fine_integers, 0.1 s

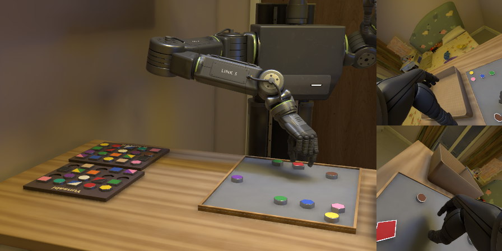R 471 -82 56, 0 -1 -100, 75 66 -1, 22, tips 13 15 104, 12 64 106, 6 36 62, -8 34 55, -18 33 50. L 510 56 373, 0 0 -100, -100 0 0, 81, tips 13 10 103, 18 -89 104, 3 -90 105, -11 -90 102, -24 -88 86. Base. Camera 1631 -426 415, -97 5 -23, 5 100 1
47137,-8167,5554,12945,28556,-160,2237,1256,1529,10434,1223,6408,10560,557,3643,6188,-839,3375,5549,-1792,3313,4971,51013,5576,37312,-22228,22198,32,8060,1265,1035,10330,1773,-8903,10426,334,-8953,10525,-1053,-9010,10210,-2365,-8787,8574,0,0,0

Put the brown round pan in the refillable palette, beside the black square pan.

47063,-2059,4887,11829,29079,-32,2241,1273,1547,10435,1222,6419,10562,557,3701,6125,-844,3373,5520,-1773,3313,4985,51016,5611,37301,-22229,22204,37,8060,1265,1035,10330,1773,-8903,10426,334,-8953,10525,-1053,-9010,10210,-2365,-8787,8574,0,0,0
